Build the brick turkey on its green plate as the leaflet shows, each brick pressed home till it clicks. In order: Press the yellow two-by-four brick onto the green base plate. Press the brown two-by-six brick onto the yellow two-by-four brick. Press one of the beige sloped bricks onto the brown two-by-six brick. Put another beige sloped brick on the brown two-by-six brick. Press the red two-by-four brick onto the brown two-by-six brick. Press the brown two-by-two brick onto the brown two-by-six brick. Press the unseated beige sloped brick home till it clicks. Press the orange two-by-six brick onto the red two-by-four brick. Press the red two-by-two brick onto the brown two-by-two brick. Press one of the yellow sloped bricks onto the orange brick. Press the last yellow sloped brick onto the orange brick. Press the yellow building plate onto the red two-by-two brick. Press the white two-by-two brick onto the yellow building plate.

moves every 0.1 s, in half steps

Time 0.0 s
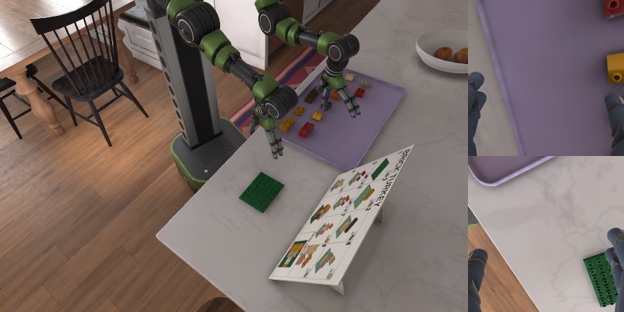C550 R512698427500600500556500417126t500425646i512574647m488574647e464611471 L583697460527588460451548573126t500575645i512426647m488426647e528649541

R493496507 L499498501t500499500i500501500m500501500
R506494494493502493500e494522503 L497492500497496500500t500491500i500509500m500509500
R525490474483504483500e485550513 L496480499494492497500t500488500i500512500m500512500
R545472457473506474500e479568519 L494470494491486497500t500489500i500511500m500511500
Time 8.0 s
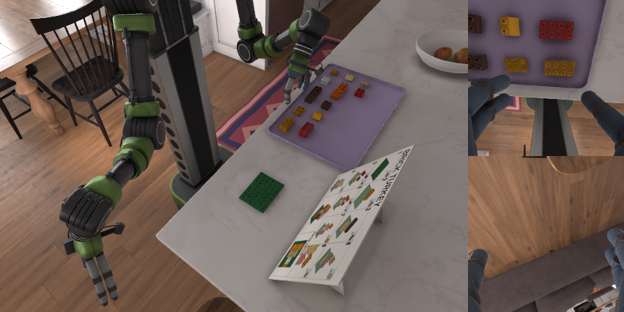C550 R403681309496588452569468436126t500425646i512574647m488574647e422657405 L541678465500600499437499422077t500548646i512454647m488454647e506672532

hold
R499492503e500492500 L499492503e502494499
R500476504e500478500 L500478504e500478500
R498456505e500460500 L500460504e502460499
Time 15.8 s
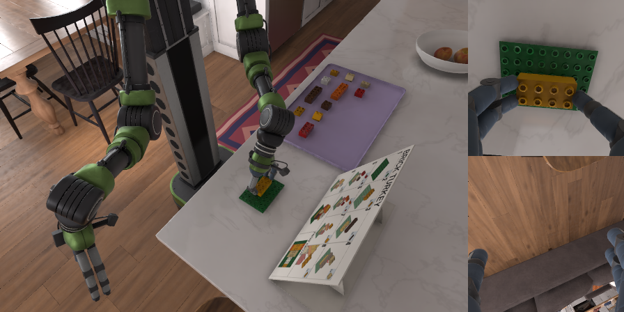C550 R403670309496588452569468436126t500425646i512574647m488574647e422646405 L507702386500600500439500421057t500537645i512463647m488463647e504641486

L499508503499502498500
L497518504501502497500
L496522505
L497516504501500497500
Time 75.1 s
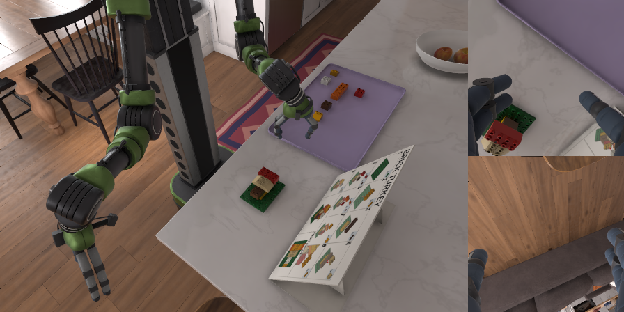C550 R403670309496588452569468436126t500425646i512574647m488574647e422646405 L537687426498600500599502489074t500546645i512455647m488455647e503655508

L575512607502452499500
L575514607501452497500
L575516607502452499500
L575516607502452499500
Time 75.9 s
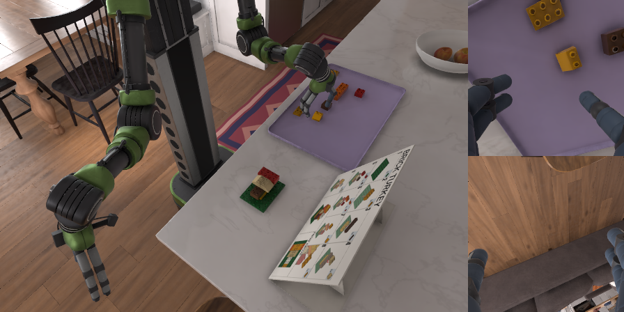C550 R403670309496588452569468436126t500425646i512574647m488574647e422646405 L563693461499600499590502545074t500546645i512455647m488455647e506660525

L574520605502452499500
L573524604502452499500
L564532592502456499500
L551536577502462499500
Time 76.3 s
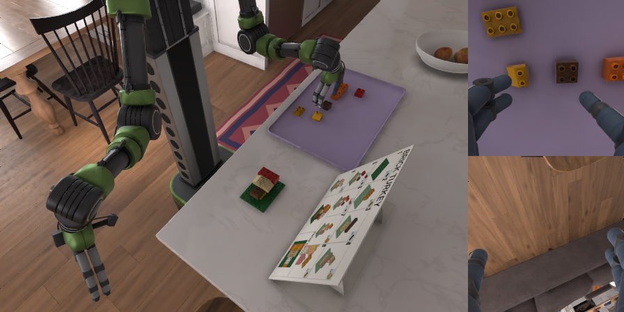C550 R403670309496588452569468436126t500425646i512574647m488574647e422646405 L575697478499600499574501567074t500546645i512455647m488455647e507660530

L532540551502474499500
L518536529501484497500
L507526512501492497500
hold
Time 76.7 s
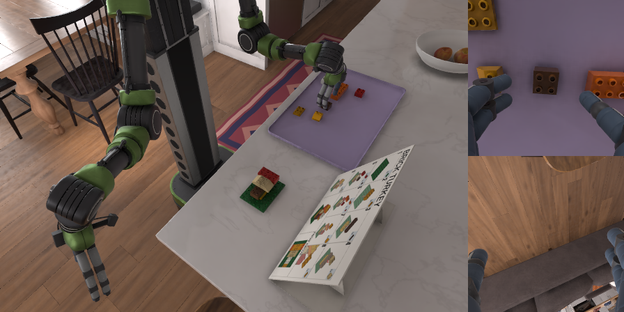C550 R403670309496588452569468436126t500425646i512574647m488574647e422646405 L579703483500600500567500574074t500546645i512455647m488455647e508661531

hold
hold
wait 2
L499506503t500495501i500504500m500504500
L499516503500498500500t500487501i500512500m500511500
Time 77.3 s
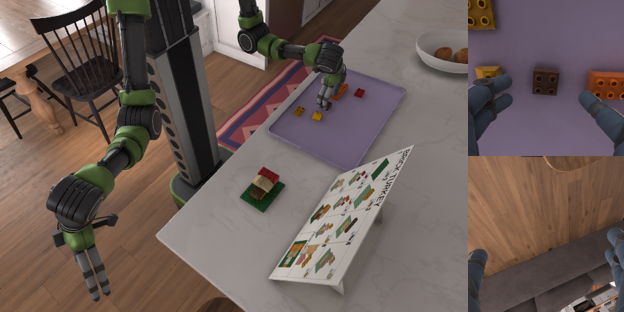C550 R403670309496588452569468436126t500425646i512574647m488574647e422646405 L579704483500600500567500574070t500543645i512457647m488457647e508661532

L499524503m500511500
L499528503t500498500i500502500m500502500
L499524503t500492498i500507499m500507499
L499518503t500497500i500504500m500504500
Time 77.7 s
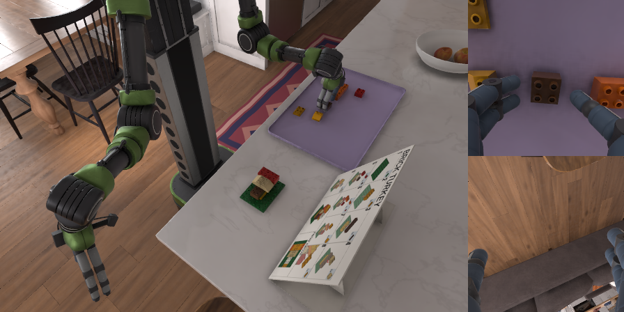C550 R403670309496588452569468436126t500425646i512574647m488574647e422646405 L579708483500600500566500575050t500533645i512466647m488466647e507661532

L499510503t500491498i500507499m500507499
Lt500482495i500514497m500514497
Lt500501500i500501500m500501500
Li500497501
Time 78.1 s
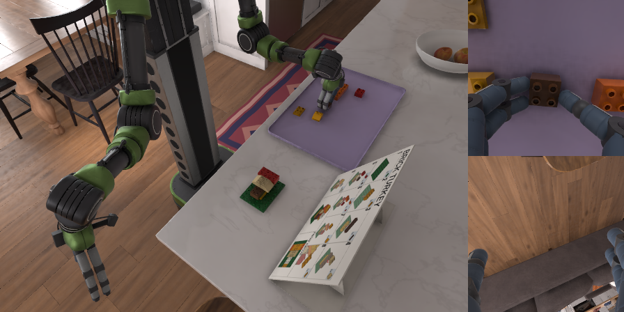C550 R403670309496588452569468436126t500425646i512574647m488574647e422646405 L579709483500600500566500575034t500525644i512474646m488473646e507661532

Lt500512503
Lt500498501i500504500m500504500
Lt500489500i500512500m500512500
Lt500488500i500512500
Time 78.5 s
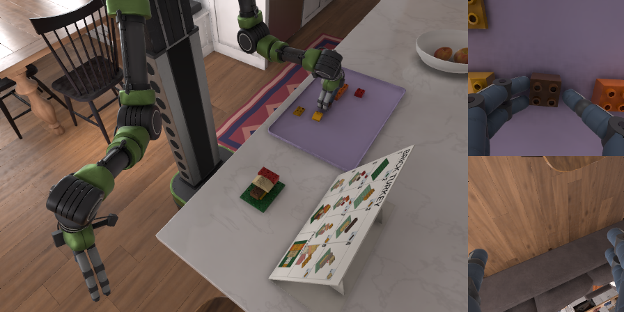C550 R403670309496588452569468436126t500425646i512574647m488574647e422646405 L579709483500600500566500575031t500524645i512477647m488477647e507661532

Lt500497500i500502500m500502500
Lt500491497i500506498m500506498
Lt500482492i500513495m500513495
L499498503t500478490i500517493m500517493
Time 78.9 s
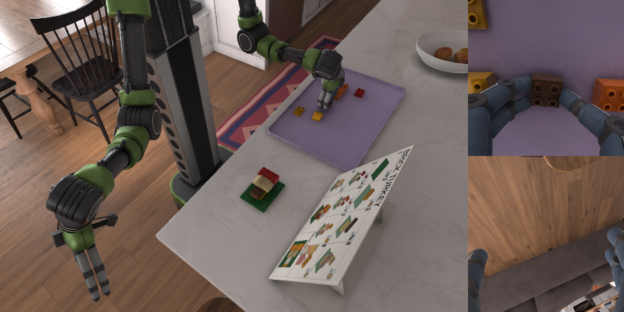C550 R403670309496588452569468436126t500425646i512574647m488574647e422646405 L579709483500600500566500575026t500521644i512478646m488478646e507661532

L499490503i500517494m500517494
L498478501500502500500t500480492i500519493m500519493
L491458491500508500500
L479442475500518500500
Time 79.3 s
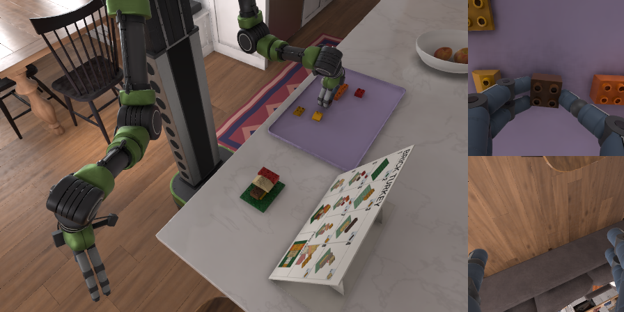C550 R403670309496588452569468436126t500425646i512574647m488574647e422646405 L578705482500600500568500573026t500521644i512478646m488478646e507661532

L459438447500528500500
L441446421500538500500
L428458403500542500500
L420466396498544501500
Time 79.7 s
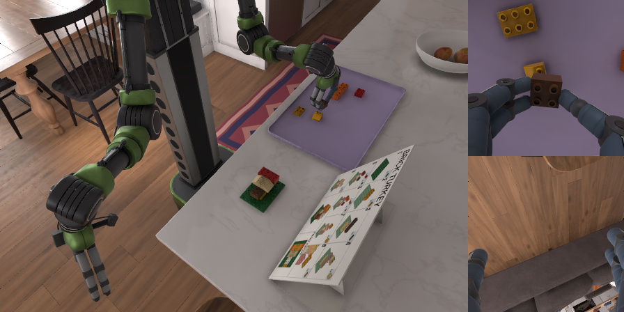C550 R403670309496588452569468436126t500425646i512574647m488574647e422646405 L568696468501600500582499557026t500521644i512478646m488478646e506660529

L419472394499544503500
L419476394499546503500
L419480394500546500500
L418480392498544501500
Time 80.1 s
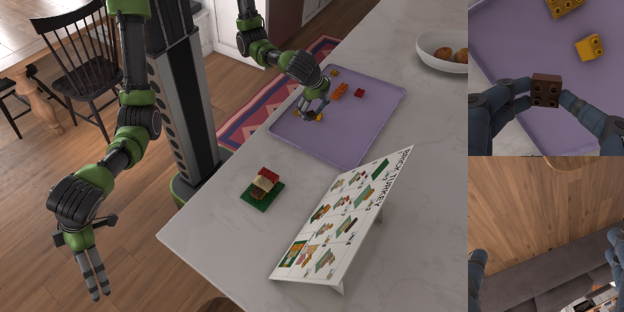C550 R403670309496588452569468436126t500425646i512574647m488574647e422646405 L554692449500600501594499533026t500521644i512478646m488478646e505659522

L418480392498544501500
L418478392498544501500
L419478394498544501500
L418478392498546501500
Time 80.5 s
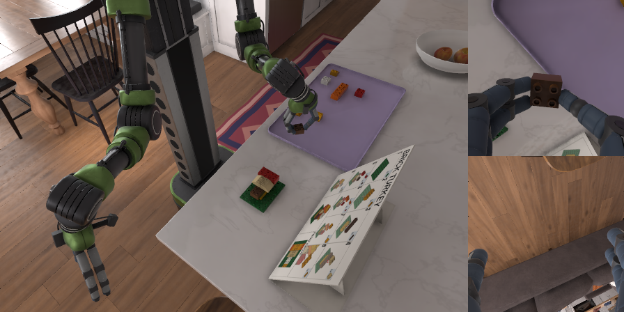C550 R403670308496588452569468436126t500425646i512574647m488574647e422646405 L540689430500600501600500507026t500521644i512478646m488478646e503656512

L419480394498544501500
L418480392498544501500
L419484394498544501500
L418486392498546501500
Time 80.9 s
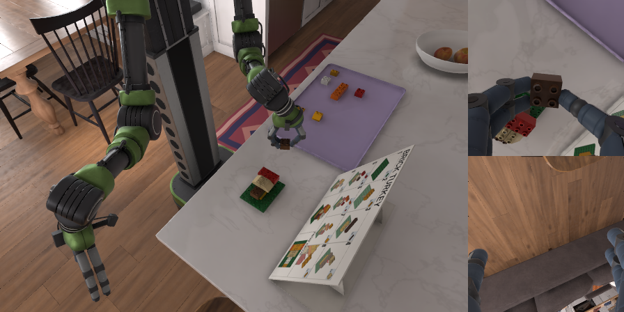C550 R403670309496588452569468436126t500425646i512574647m488574647e422646405 L526686411500600501598500481026t500521644i512478646m488478646e500651500

L419490394498546501500
L418492392498544501500
L418496392498544501500
L421502393498544501500
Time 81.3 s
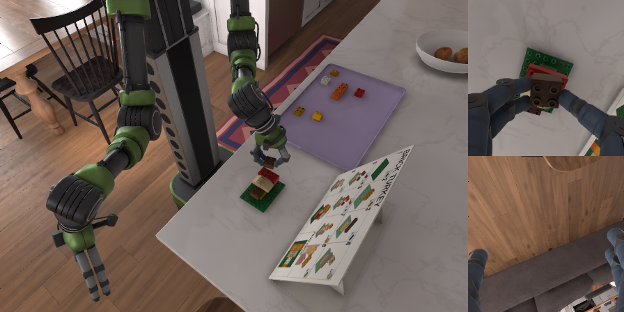C550 R403670309496588452569468436126t500425646i512574647m488574647e422646405 L514685395500600501591500458026t500521644i512478646m488478646e496643487

L427512405498540501500
L441522423498534501500
L460532451498524501500
L480534477498514501500
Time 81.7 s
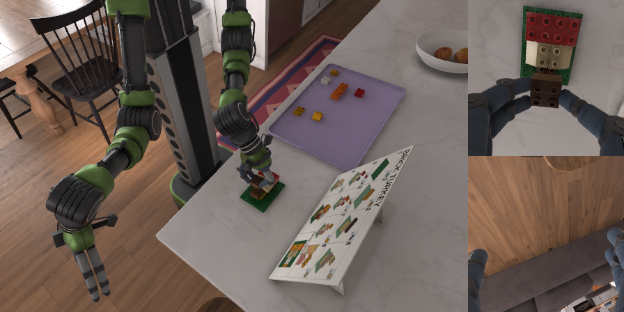C550 R403670308496588452569468436126t500425646i512574647m488574647e422646405 L502689379500600501579501439026t500521644i512478646m488478646e492634477

L495526496
hold
hold
L499498503
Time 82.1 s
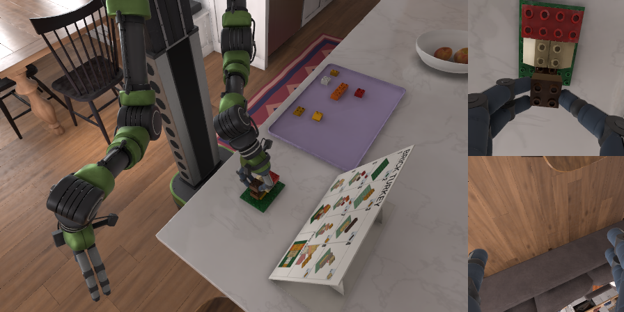C550 R403670309496588452569468436126t500425646i512574647m488574647e423646405 L502692379500600501578501438026t500521644i512478646m488478646e492633476

hold
L499500503
L503514505501500502500
L505528509505500504500
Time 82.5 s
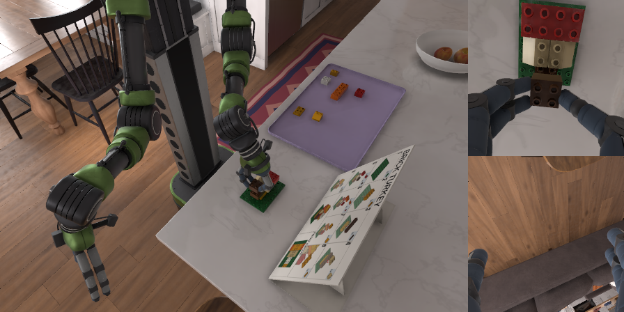C550 R403670308496588452569468436126t500425646i512574647m488574647e422646405 L502693379499600501578501438026t500521644i512478646m488478646e492633476

L505532509
L501524506
L500514504
hold
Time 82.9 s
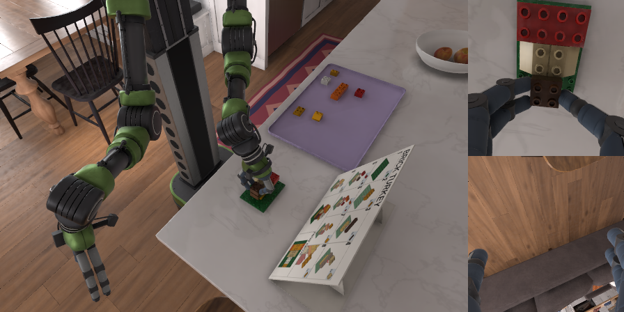C550 R403670308496588452569468436126t500425646i512574647m488574647e423646405 L502697379498600503578503438026t500521644i512478646m488478646e493632475

Lt500481493i500520493m500520493
hold
hold
L500498504
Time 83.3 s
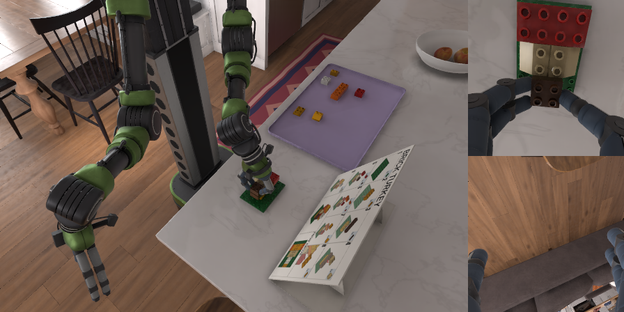C550 R403670309496588452569468436126t500425646i512574647m488574647e422646405 L502698379498600503578503438026t500521644i512479646m488479646e493632475

L501500506499500503500
L501502506
L500504504
L500510504
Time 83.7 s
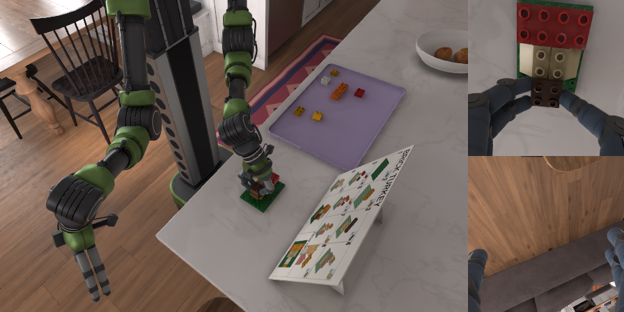C550 R403670309496588452569468436126t500425646i512574647m488574647e422646405 L502698380497600503578504438026t500521644i512479646m488479646e493633476

L499516503
L500518504
L500520504
hold
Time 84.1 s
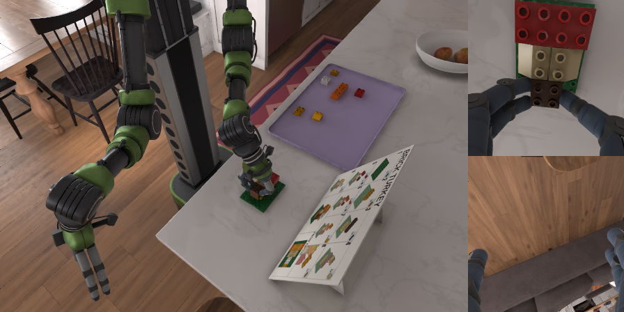C550 R403670309496588452569468436126t500425646i512574647m488574647e423646405 L502700380497600502578504438025t500521644i512479646m488479646e493632475

hold
L500506504
L500498504
hold
